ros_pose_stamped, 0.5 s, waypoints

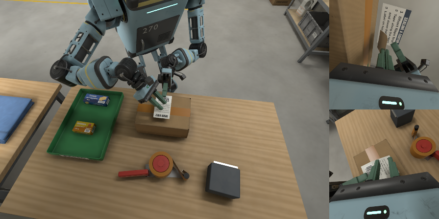R 526 -222 959, 59 39 -71, 56 -83 1, 24. L 466 -176 928, 78 -62 -11, 8 -7 99, 0. Base. Camera 865 -400 1520, -47 26 -84, 51 86 -1
right_pose: {position: {x: 0.5264, y: -0.2224, z: 0.9592}, orientation: {x: -0.883, y: -0.272, z: -0.366, w: 0.109}}
right_gripper: {position: 0.0239}
left_pose: {position: {x: 0.4659, y: -0.1757, z: 0.9277}, orientation: {x: 0.672, y: 0.322, z: 0.292, w: 0.599}}
left_gripper: {position: 0.0001}
base: {forward: 0.0000, left: 0.0000, turn_left: 0.000}

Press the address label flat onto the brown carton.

right_pose: {position: {x: 0.5227, y: -0.2202, z: 0.8922}, orientation: {x: -0.884, y: -0.271, z: -0.365, w: 0.110}}
left_pose: {position: {x: 0.4661, y: -0.1769, z: 0.8871}, orientation: {x: 0.673, y: 0.322, z: 0.292, w: 0.599}}
left_gripper: {position: 0.0004}
base: {forward: 0.0002, left: 0.0001, turn_left: 0.000}
